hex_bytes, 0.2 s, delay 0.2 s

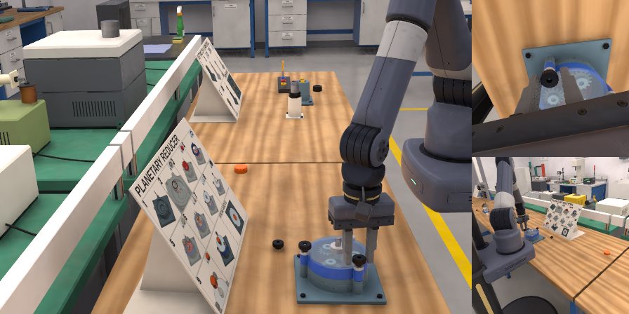R 215 564 924, 0 100 0, -99 0 -11, 31. Base. Camera 655, -1 36 93, 100 3 0

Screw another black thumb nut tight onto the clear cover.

80080180080C8032B2B70800800800
